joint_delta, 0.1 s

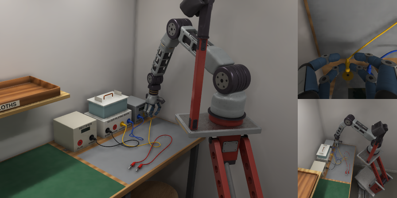R joints -21 62 94 3 21 -111, 719 217 51, 4 4 -100, -62 78 0, 30, tips 18 -23 131, 18 23 131, -18 11 145, -18 -11 145. Torso joints 581. Base. Camera -1076 689 861, 91 -23 -35, -23 -97 5

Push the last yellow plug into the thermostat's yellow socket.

R497505484498511505499t500500500i500500500m500483492r500518491 B500500500
